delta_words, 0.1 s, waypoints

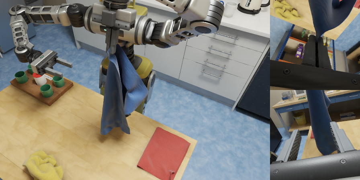R -284 563 650, 91 9 -39, -40 0 -92, 55. L -68 363 514, -15 96 -25, 93 5 -37, 2. Base. Camera 1691, 1 72 69, 100 -1 0

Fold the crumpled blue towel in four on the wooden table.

R tipaway 1 ccw 1 tipleft 1 L right 0 cw 1 close 2 B500500500
